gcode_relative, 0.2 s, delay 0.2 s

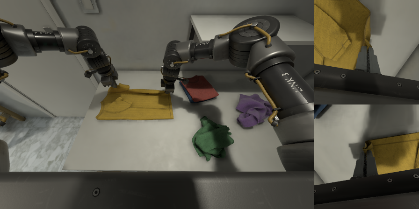R 603 -65 45, 22 1 -98, -97 -3 -22, 3. L 604 251 95, 23 1 -97, 97 4 23, 3. Base. Head 0 54. Camera 123 0 574, 58 0 -81, 0 -100 0

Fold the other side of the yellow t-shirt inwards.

T1 G91 G1 X-9.2 Y-1.0 Z-0.7 A0.0 B-2.6 C0.0 S0.8
T2 G91 G1 X-23.8 Y-0.3 Z-4.8 A0.0 B-2.5 C0.1 S0.3
